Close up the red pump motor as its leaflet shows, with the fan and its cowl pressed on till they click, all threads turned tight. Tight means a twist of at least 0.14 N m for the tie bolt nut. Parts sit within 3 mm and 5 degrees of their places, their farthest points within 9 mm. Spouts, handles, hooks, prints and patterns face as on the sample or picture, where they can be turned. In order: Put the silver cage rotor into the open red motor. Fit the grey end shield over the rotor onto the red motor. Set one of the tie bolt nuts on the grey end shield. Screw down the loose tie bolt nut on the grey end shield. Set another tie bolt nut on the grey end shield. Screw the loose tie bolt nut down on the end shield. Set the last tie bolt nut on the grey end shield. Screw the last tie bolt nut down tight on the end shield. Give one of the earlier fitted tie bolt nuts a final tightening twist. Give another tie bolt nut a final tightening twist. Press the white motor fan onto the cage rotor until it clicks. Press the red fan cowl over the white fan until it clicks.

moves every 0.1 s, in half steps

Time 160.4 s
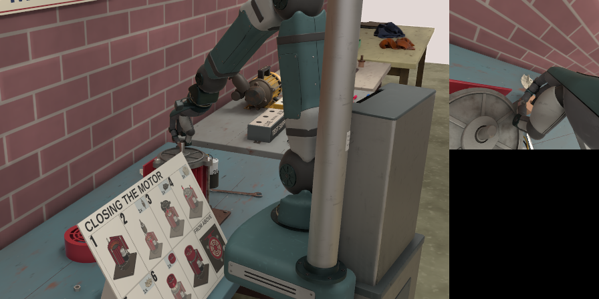C520 R473635620497600498446500584003t518534606i518559609m506544569e534530541

Rt501497500i499505500
Rt498498499i503503499
Rt493500500i507500500
Rt490502500i509497500
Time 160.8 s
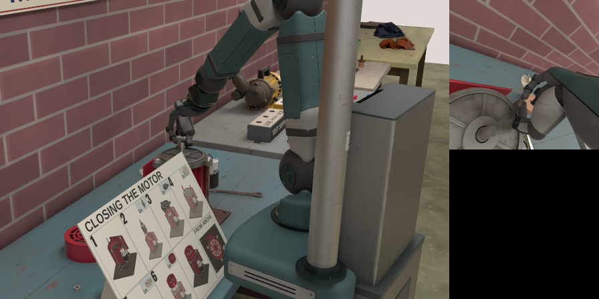C520 R473635620497600498446500584006t514532606i523562608m506544569e534530541

Rt490502500i507496500
Rt496503500i503495499
Rt501506499i498494498
Rt505508499i496493498
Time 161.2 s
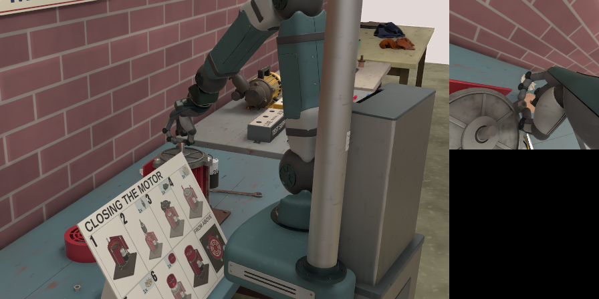C520 R473635620497600498446500584000t509536606i527556607m506544569e534530541

Rt505506499i496494498
Rt505504499
Rt505504498
Rt506504497i496495497
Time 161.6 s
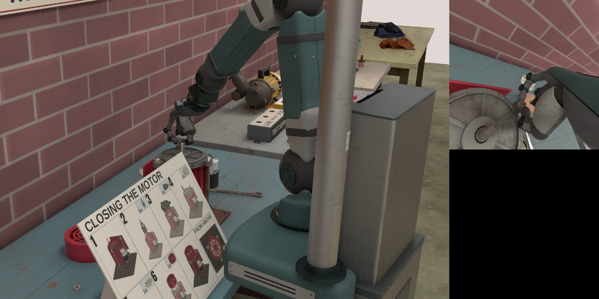C520 R473634620497600498446500584000t510536607i526556609m506544569e534530541

Rt506504497i495496497
Rt507504497
Rt506505497i496495497
Rt506505497
